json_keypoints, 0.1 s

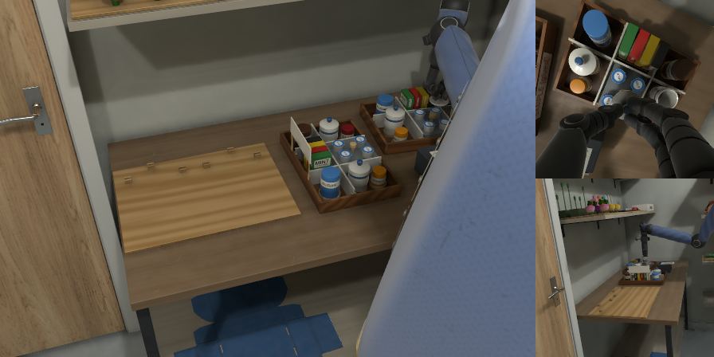R 486 -944 158, 0 -7 -100, -36 -93 7, 1, tips 0 -13 177, 15 12 178, -15 10 178. Base. Camera 2 521 1021, 48 -62 -63, -80 -60 -2
{"arm": {"points": [485.1, -935.8, 277.7, 489.5, -934.6, 157.4, 481.8, -954.3, 158.7], "thumb": [0.0, -12.7, 176.5], "index": [15.2, 12.2, 178.1], "middle": [-15.2, 9.7, 177.6]}, "base": [0.0, 0.0, 0.000]}

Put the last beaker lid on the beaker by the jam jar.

{"arm": {"points": [467.5, -987.6, 272.4, 469.4, -985.5, 152.0, 462.0, -1004.0, 153.2], "thumb": [0.0, -8.9, 174.9], "index": [15.2, 8.1, 177.1], "middle": [-15.2, 8.4, 177.2]}, "base": [-0.2, -0.1, 0.000]}
